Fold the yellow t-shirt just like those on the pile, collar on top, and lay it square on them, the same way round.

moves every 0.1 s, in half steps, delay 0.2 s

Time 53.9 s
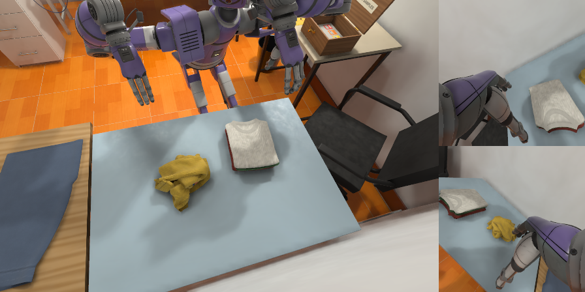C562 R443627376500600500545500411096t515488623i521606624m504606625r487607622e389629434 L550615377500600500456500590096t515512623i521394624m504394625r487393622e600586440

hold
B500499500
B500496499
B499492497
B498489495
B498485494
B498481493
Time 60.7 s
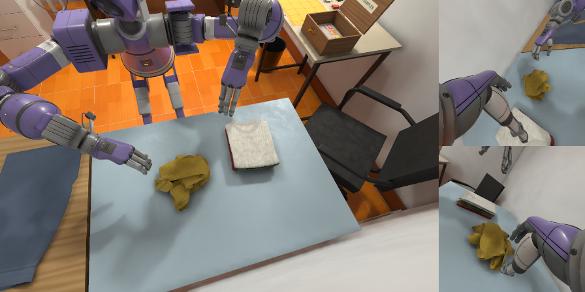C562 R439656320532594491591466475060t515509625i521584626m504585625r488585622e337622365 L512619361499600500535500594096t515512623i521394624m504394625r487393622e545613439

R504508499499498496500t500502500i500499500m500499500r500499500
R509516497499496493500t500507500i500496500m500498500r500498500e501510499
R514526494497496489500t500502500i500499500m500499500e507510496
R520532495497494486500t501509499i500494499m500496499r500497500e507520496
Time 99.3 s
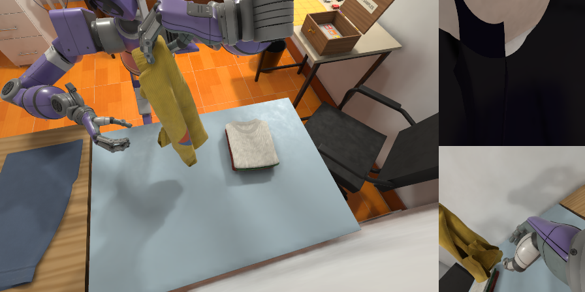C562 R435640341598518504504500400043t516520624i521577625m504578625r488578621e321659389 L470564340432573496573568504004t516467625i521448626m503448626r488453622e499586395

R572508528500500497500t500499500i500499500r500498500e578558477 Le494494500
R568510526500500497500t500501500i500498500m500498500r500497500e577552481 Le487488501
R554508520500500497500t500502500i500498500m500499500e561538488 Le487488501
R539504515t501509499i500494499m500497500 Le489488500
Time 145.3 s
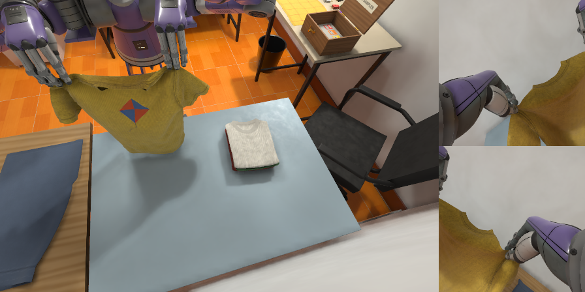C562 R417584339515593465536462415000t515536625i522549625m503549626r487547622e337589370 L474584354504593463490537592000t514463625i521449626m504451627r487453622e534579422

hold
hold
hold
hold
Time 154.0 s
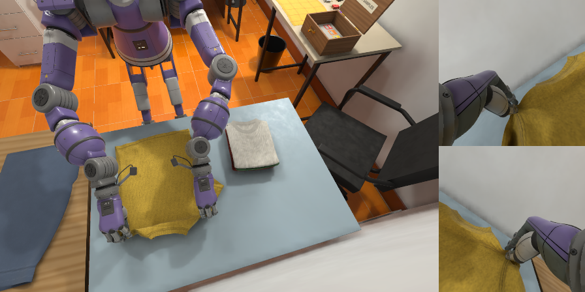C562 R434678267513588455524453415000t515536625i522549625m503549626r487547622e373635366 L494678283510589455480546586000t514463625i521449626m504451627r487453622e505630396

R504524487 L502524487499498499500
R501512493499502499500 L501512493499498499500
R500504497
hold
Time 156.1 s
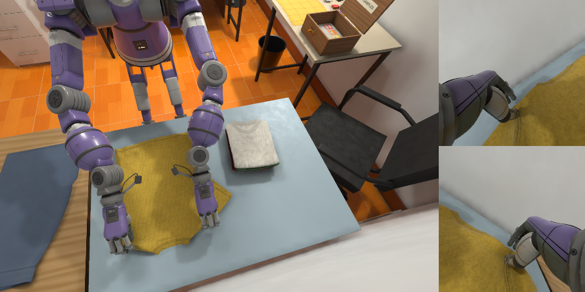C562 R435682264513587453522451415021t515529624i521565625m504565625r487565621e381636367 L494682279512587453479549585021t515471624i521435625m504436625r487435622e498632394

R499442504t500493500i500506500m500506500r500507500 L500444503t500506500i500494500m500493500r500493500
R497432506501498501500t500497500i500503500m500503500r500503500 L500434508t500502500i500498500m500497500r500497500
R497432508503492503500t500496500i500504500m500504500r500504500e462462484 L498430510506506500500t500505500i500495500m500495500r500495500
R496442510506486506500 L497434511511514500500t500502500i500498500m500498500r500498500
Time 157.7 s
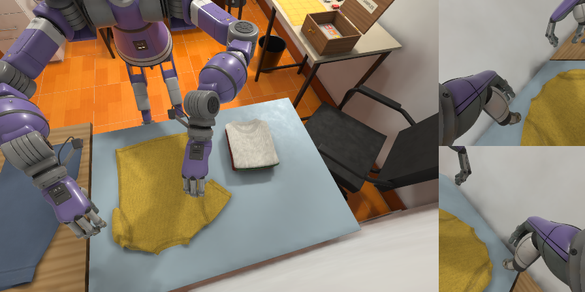C562 R423642278514596478564474427038t515520624i521573625m504573625r487574622e352610363 L485637302500598478516522596038t515479624i521427626m504427625r487426622e524598404

R454478539510478507500 L464462572516518499500
R452480539511478509500t500499500 L464466577516518499500r500499500
R449484542513478507500 L461470583516520499500e517474523
R450488543511480506500 L461474580516520499500
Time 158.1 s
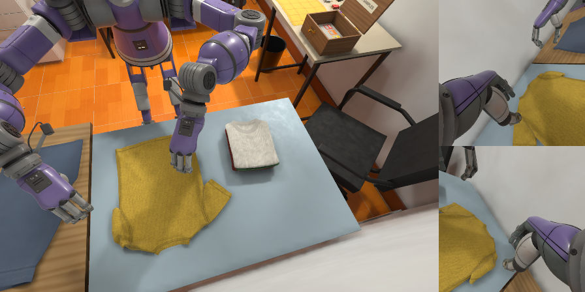C562 R413636287512598487576483438039t515520624i521574625m504574625r487575622e344607365 L477629318500599489530511595039t515480624i521426626m504426625r487426622e528594408

R457494536508484506500 L468482568514514500500
R469498525507488504500 L475488549511510500500
R484500513 L488496525
R496500504501498501500 L497498508
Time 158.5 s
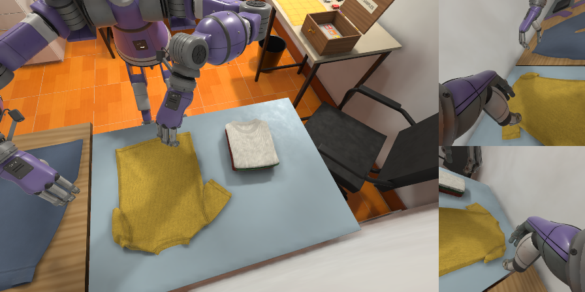C562 R403634295508599495585490448039t515519624i521574625m504574625r487575622e338607368 L470624335500600499542501591039t515480624i521426626m504426625r487425622e530590412

R500500500 L500500500
hold
hold
hold
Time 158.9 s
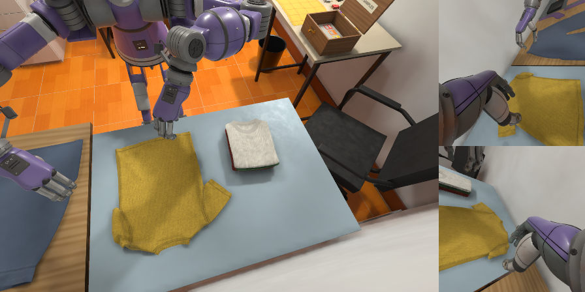C562 R402634296508600496586491450039t515519624i521574625m504574625r487575622e338606368 L469624337500600501543500590039t515480624i521426626m504426625r487425622e530590412

B504500500
B516500501
B532500501
B545500502
B551500502
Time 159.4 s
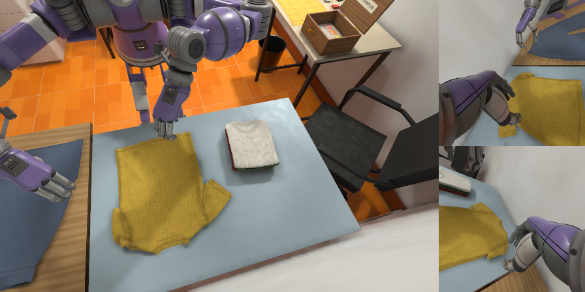C562 R403633293508600495586491450039t515519624i521574625m504574625r487575622e340606362 L470623334500600500543500590039t515480624i521426626m504426625r487425622e532590406

B551500502
B543500501
B528500501
B512500501
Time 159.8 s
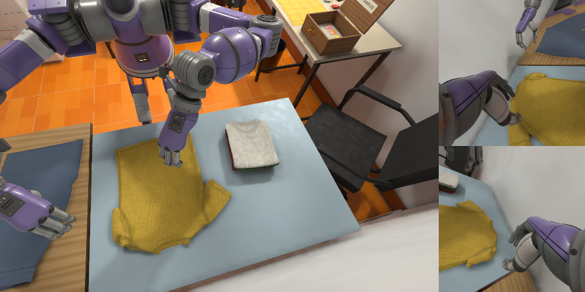C562 R409634271508600496586492450039t515519624i521574625m504574625r487575622e345606341 L476624312500600501542499591039t515480624i521426626m504426625r487425622e537590386

hold
hold
hold
hold
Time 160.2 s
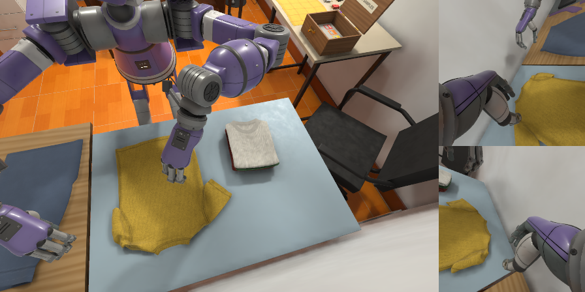C562 R411634266508600496586491450039t515519624i521574625m504574625r487575622e346606338 L477624308500600501542500591039t515480624i521426626m504426625r487425622e538590383

hold
hold
hold
R501502501500496500500 L482504510500506500500
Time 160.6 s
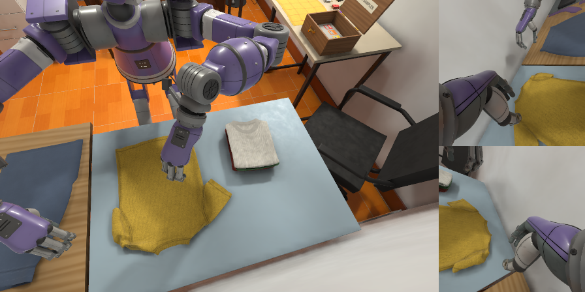C562 R411634266508600496586491450039t515519624i521574625m504574625r487575622e346606338 L477624308500600501542500591039t515480624i521426626m504426625r487425622e538590383

R501506501500494500500 L460508522500512500500
R503512503500490500500 L437514536500518500500
R506516506500486500500 L422522546500522500500
R508520506500484500500 L417528547500524500500
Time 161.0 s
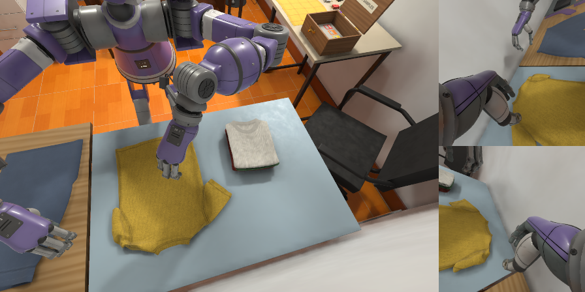C562 R411635267508600496588491453039t515519624i521574625m504574625r487575622e347607338 L472625311500600500548500588039t515480624i521426626m504426625r487425622e537591382

R507524504500484500500 L419530546500526500500e480504477
R507528504500484500500 L420534544500526500500
R507530504500486500500 L425538543500526500500
R508532506500486500500 L427542540501526501500
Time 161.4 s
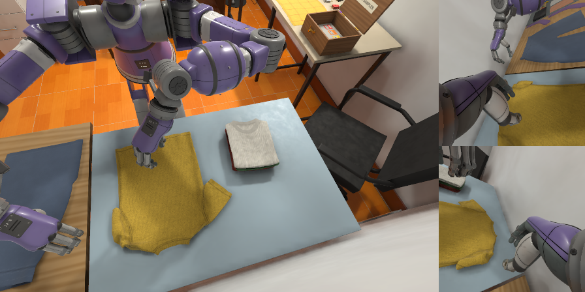C562 R412639268508600497593491464039t515519624i521574625m504574625r487575622e349609337 L454631321500600500563500578039t515480624i521426626m504426625r487425622e533592377

R508532506500484500500 L430542537500524503500
R508536506500484500500 L432546536499524501500
R508538506500486500500 L432548536500526500500
R510538504500486500500 L435548533500526500500e462522470
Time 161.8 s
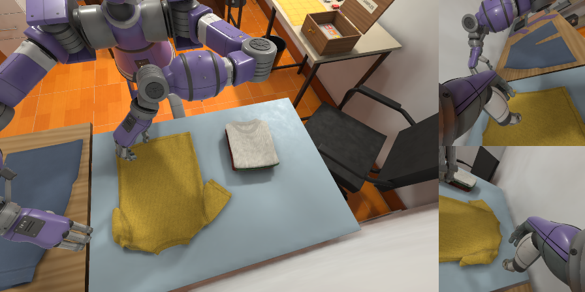C562 R414646269508600498596491475039t515519624i521574625m504574625r487575622e351613336 L438640330500600500576500564039t515480624i521426626m504426625r487425622e527598370

R511540506500484500500 L436552532500524500500
R508540506500486500500 L440552531500524500500
R510542507500486500500t500499500i500501500m500502500r500501500 L442554529500524500500
R510546504500488500500 L445560526499520501500
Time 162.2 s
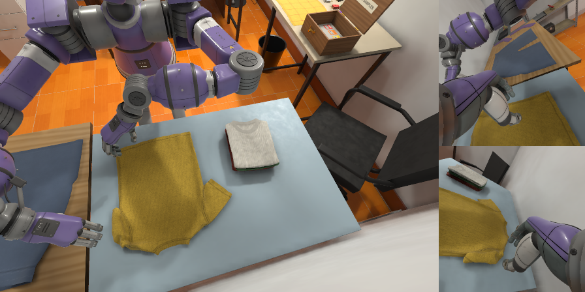C562 R416655270509600499599491486039t515519624i521574625m504574625r487575622e355617335 L424651337500600500587500549039t515480624i521426626m504426625r487425622e518603364

R513550504500490500500t500498500i500502500m500502500r500502500 L447564524499514501500
R513554504499492501500i500502500e514518500 L449570522501512501500
R511556506499492501500t500498500i500502500m500501500r500502500e514518500 L453572521501512501500
R510548504500492500500e516516502 L463562517500510500500
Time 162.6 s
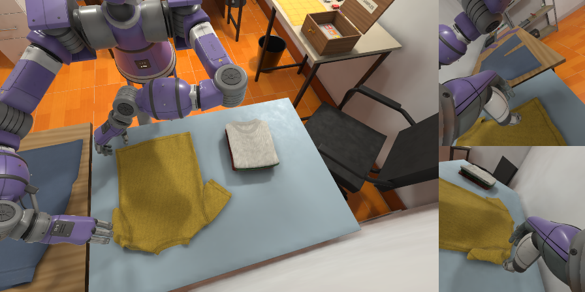C562 R419665271509600500599491494043t514518624i521576625m504576625r487576622e358621335 L412664343500600500593500536039t515480624i521426626m504426625r487425622e508613360

R507538504 L476546510500508500500
R506520503500498500500 L489524506
hold
L500500500
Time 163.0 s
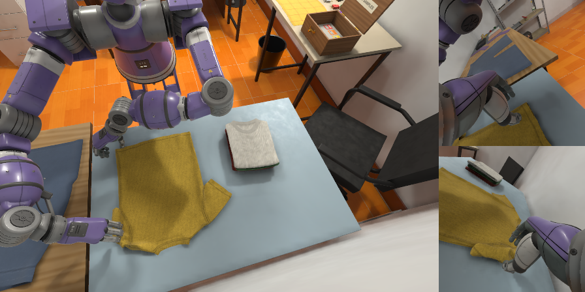C562 R420675273508600500600492498045t514517624i521577625m504577625r487578622e361624335 L405676346500600501596500530040t515480624i521426626m504426625r487425622e502619359

hold
R499500499
R499506499 L501506499
R500514500 L501512499
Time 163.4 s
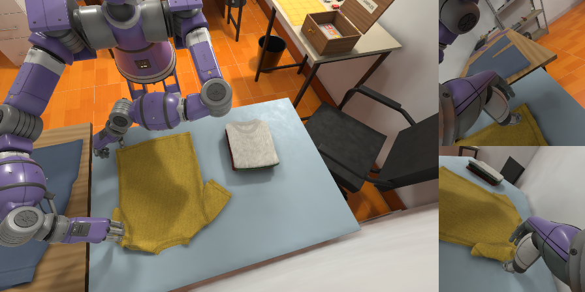C562 R421675272508600500600492499045t514517624i521577625m504577625r487578622e361624335 L405677346500600500595500530040t515480624i521426626m504426625r487425622e502620359

R500522500 L501520499
R500528500 L500524497e499508501
R500530500 L500526497e496508501
R500530500 L501526499
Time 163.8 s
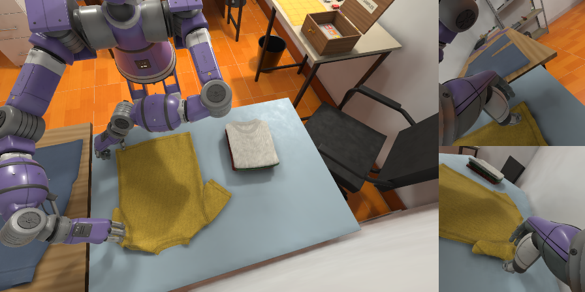C562 R421679272508600500600492499045t514517624i521577625m504577625r487578622e362626335 L405681345500600501595500530040t515480624i521426626m504426625r487425622e502622359

R500524500 L501522499
R500518500 L500516500
R500508500
L500502500
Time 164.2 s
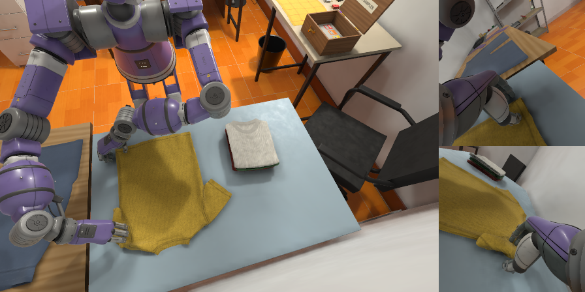C562 R421684272508600500600492499045t514517624i521577625m504577625r487578622e364628336 L405685345500600500595500530040t515480624i521426626m504426625r487425622e502624360

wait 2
Rt501505500i500495500m500495500r500495500 Lt500495500i500506500m500504500r500505500
hold
Ri500495500m500495500r500495500 Li500506500m500504500r500505500
Rt500504500i500496500m500495500r500495500 Lt500496500i500506500m500504500r500505500
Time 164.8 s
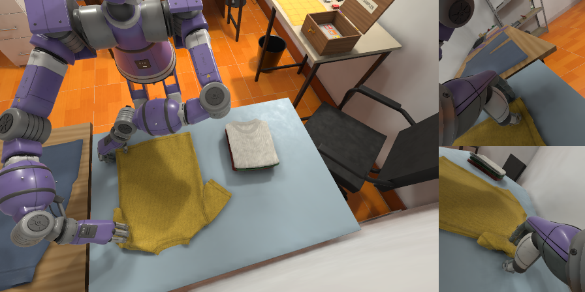C562 R421685272508600500600492499040t515519624i521575625m504574625r487575622e364628336 L405685345500600501595500530035t515479624i521429626m504428625r487428622e502624360

Ri500496500m500495500r500495500 Lt500496500i500506500m500504500r500505500
Rt500503500i500496500m500495500r500495500 Li500506500m500504500r500505500
Rt500503500i500496500m500495500r500495500 Lt500496500i500506499m500504500r500505500
Rt500503500i500496500m500495500r500495500 Lt500496500i500506499m500504500r500505500
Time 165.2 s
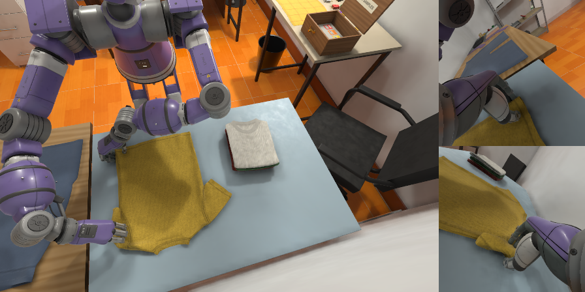C562 R421685272508600500600492499030t515523624i521569625m504568625r487569622e364628336 L405685345500600501595500530025t515474624i521436626m504433625r487434622e502624360

Rt500504500i500496500m500494500r500495500 Lt500495500i500505500m500504500r500505500
Rt500504500i500495500m500494500r500495500 Lt500495500i500504500m500504500r500506500
Rt500504500i500495500m500494500r500495500 Lt500495500i500504500m500504500r500506500
Rt500504500i500495500m500494500r500495500 Lt500495500i500505500m500504500r500506500
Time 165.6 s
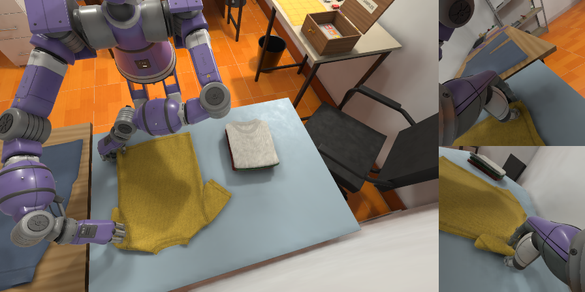C562 R421685272508600500600492499021t515527624i521564625m504562626r487563622e364628336 L405685345500600500595500530015t515470624i521443625m504438625r487440622e502624360

Rt500504500i500495500m500494500r500495500 Lt500495500i500504500m500504500r500506500
Rt500504500i500495500m500494499r500495500 Lt500494500i500505500m500505500r500506500
Rt500504500i500495500m500494499r500495500 Lt500494500i500506499m500505500r500506500
Rt500504500i500495500m500494500r500495500 Lt500493499m500505500
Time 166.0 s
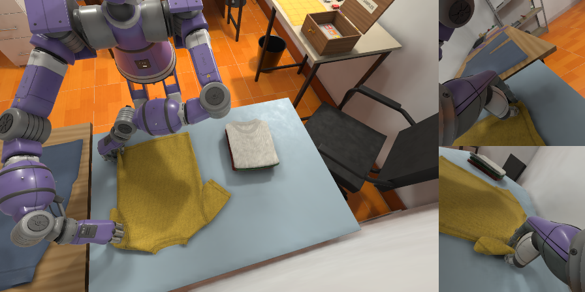C562 R421685272508600500600492499009t515532624i521558625m504554626r487556622e364628336 L405685345500600500595500530006t515466625i521447626m504443625r487448622e502624360

Rt500505500i500494500m500495500r500494500 Lt500492499m500505500
Rt499505500i500494499r500494500 Lt500497499i500503499m500505500
Rt499506500i500493498 Lm501506500
Rt500508499 Lt501491498i499505498m501502499
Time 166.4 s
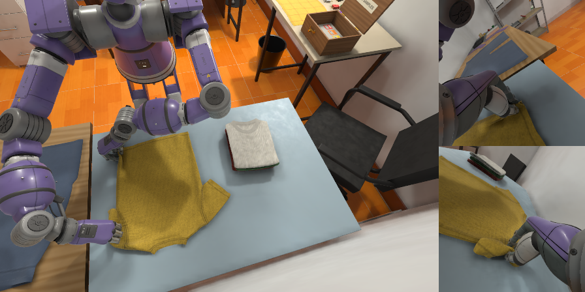C562 R421685272508600500600492499001t515535625i522553626m503549626r487550622e364628336 L405685345500600500595500530001t515464626i522449626m503448626r487452622e502624360

Rt500507498i499496499m501497499 Lt501486496i499507497m501501498
Rt501511496i498493498m501495498 Lt501482495i499508497m500502498
Rt501514495i498491497m501494497
hold
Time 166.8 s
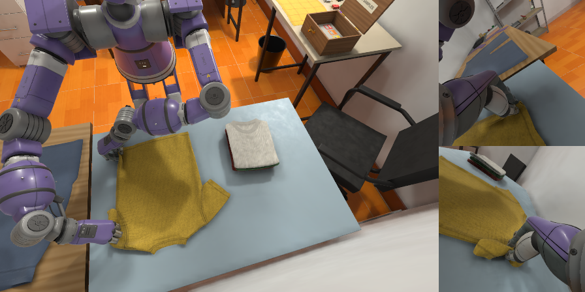C562 R421685272508600500600492499000t515536625i522552626m504549627r487547622e364628336 L405685345500600500595500530000t515465626i522450625m504449626r487453622e502624360

hold
Li498509497
hold
hold
hold
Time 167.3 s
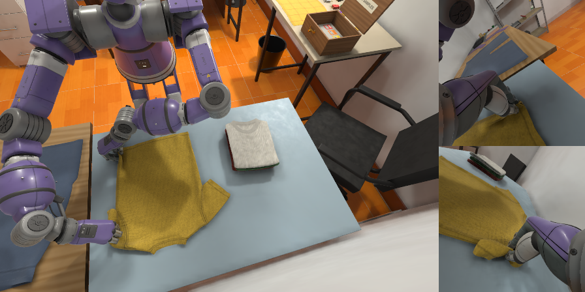C562 R421685272508600500600492499000t515535625i521550626m504548626r487547622e364628336 L405685345500600500595500530000t515464626i521449626m504449626r487453622e502624360

R500494500 L500496500499500501500
R503486500 L503490500
R506476500500500503500 L504482501499500504500
R507470501 L504474501499500504500
R510468504500500503500 L507472501499500504500
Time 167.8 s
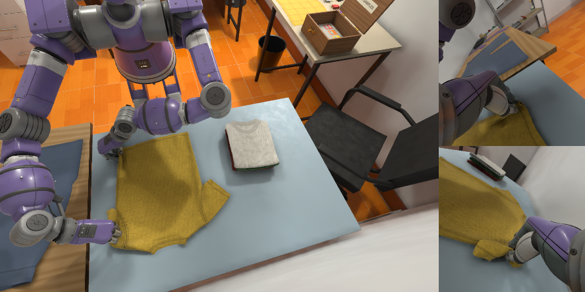C562 R421683272508600500600492499000t515535625i521550626m504548626r487547622e363627335 L406684345499600500595501530000t514463626i521449626m504449626r487453622e503623360

R511470503500500503500 L508476503499500504500
R514472503500500503500 L511478503497500506500
R514476503500500506500 L511480503499500507500
R516476504500500506500 L513482504499500507500
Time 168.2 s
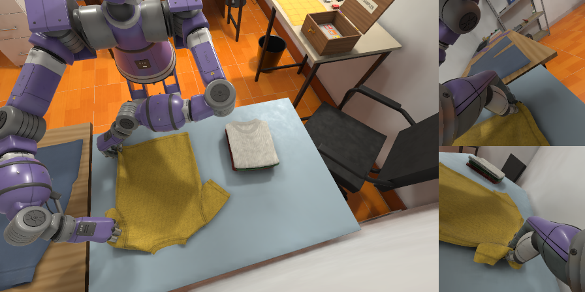C562 R423676273506600500600494499000t515535625i521550626m504548626r487547622e363625335 L407678346495600498595505530000t514463626i521449626m504449626r487453622e507621361

R520476506500500506500 L516482504499500507500
R524478507500500506500 L516482504497500508500
R527480507501500507500 L518484504497500508500
R527482507501500507500 L520486506499500507500
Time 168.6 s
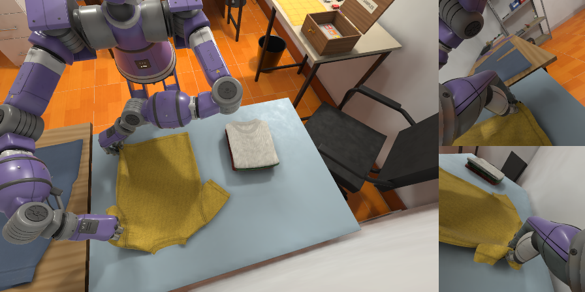C562 R427671274501600500600499499000t515535625i521550626m504548626r487547622e364622334 L410674346490599497595511530000t514463626i521448626m504449626r487453622e513621364

R530482507500500506500e514482492 L523486506499500507500e530490516
R531484509500500506500 L524488507499500507500
R532486510500500506500 L524490507499500507500
R528490509500500506500 L520492506499500507500
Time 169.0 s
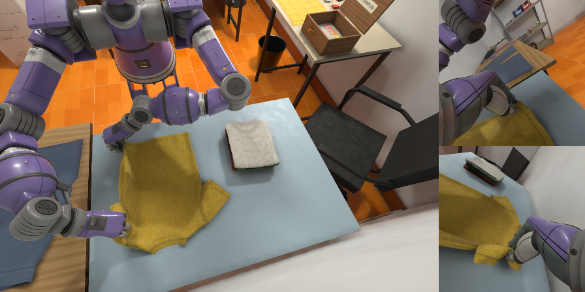C562 R433667276497600500600503499000t515535625i521550626m504548626r487547622e368618332 L414671348484599495594517529000t514463626i521448626m504449626r487453622e519620368

R520494506 L514494506
R510496502 L507498501499500501500
hold
R500500500
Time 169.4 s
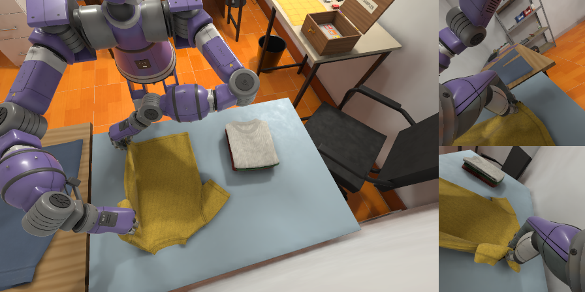C562 R438665277493600500600507499000t515535625i521550626m504548626r487547622e370617331 L418669349480598494593521529000t514463626i521448626m504449626r487453622e524620371

hold
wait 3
R510500502500500503500 L508500503499500504500
R520502506500500508500 L517502506497500508500
R531504509500500511500 L525506509497500514500
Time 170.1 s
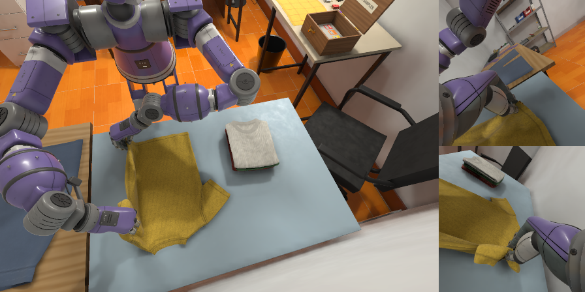C562 R438665277493600500600507499000t515535625i521550626m504548626r487547622e371617331 L418669349480598494593521529000t514463626i521448626m504449626r487453622e524620371

R538506510500500514500 L531508509494500517500
R538508510500500514500 L531510509493500518500
R534510509500500514500 L528512509494500520500
R531514509500500517500 L524516507494500520500
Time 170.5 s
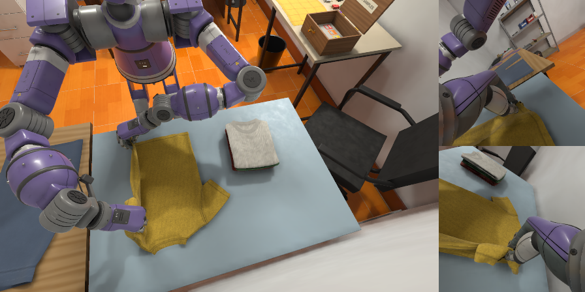C562 R445666279485599500599515499000t515535625i521550626m504548626r487547622e379616330 L423670350470595490590532528000t514463626i521448626m504449626r487453622e533623380

R527516507500500517500 L518516504496500518500
R523518506500500514500 L514518503494500517500
R518520504500500511500 L511518503496500516500
R518524504500498511500 L507520504497502514500
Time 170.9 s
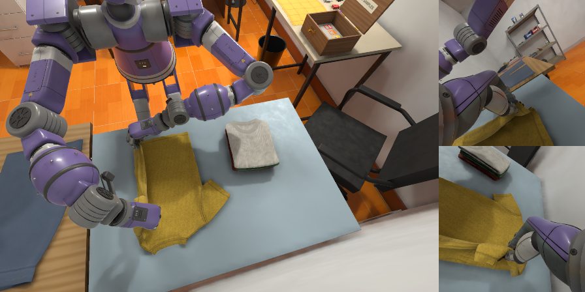C562 R451669281473596500596527499000t515535625i521550626m504548626r487547622e389615330 L428673351456589486585546527000t515463626i521448626m504449626r487453622e538625388

R516528504500498511500 L507522501496500513500
R514534503500500511500 L507526501496500513500
R511536503498500510500 L506528503496500513500
R507532501500500508500 L504522501496500510500
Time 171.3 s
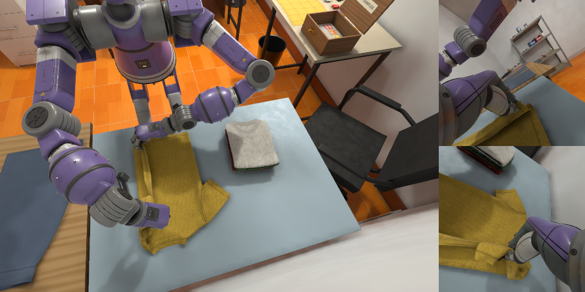C562 R454674282465594500594535499000t515535625i521550626m504548626r487547622e398616331 L429677352447583483579556525000t515463625i521448626m504449626r487453622e539625389

R503524500500500506500 L501518501499500507500
R503512500500500503500 L501510501
R501504501
hold
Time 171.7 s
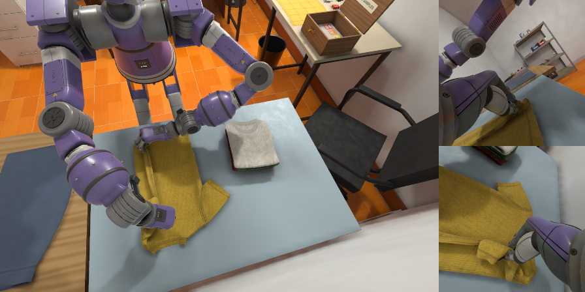C562 R455680282460591500591540499000t515535625i521550626m504548626r487547622e403617333 L430682352441579482575561524000t515463625i521448626m504449626r487453622e538626388

hold
hold
L500500500499500501500
hold
hold
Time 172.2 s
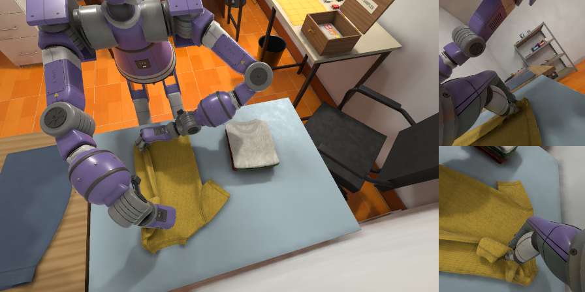C562 R455681282459591500591541499000t515535625i521550626m504548626r487547622e403617332 L430682352441579482575561524000t515463625i521448626m504449626r487453622e538626388

hold
R496502499 L496500499
R494504497 L492500497
R492504497 L489500497
R493504499 L492498497
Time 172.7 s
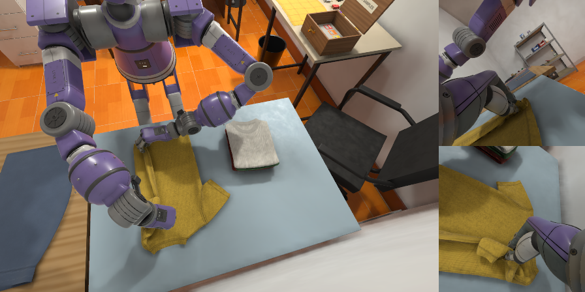C562 R455681282459591500591541499000t515535625i521550626m504548626r487547622e403618332 L429682352441579481575562523000t515463625i521448626m504449626r487453622e538626388

R496502499 L496498499
hold
hold
hold
